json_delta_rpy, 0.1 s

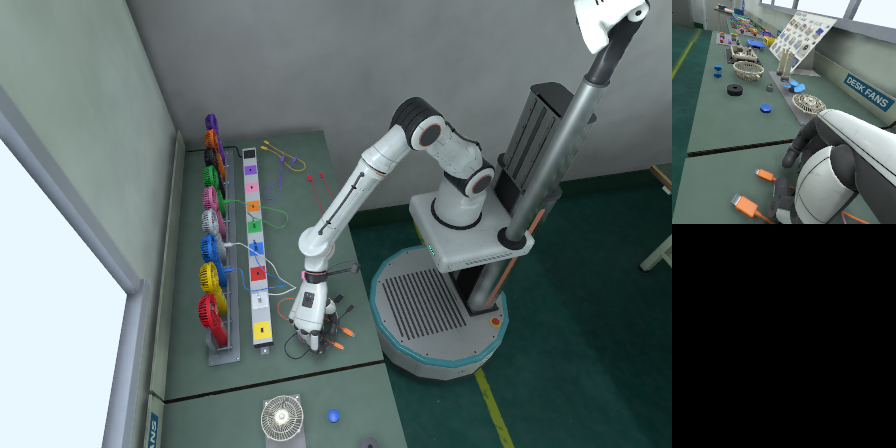R 578 308 21, -23 25 -94, 65 76 4, 6, tips 24 47 155, 25 87 157, 9 62 105, -14 57 94, -30 56 84. Base. Camera 669 787 1137, -15 -62 -77, -97 24 -1

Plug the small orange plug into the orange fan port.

{}
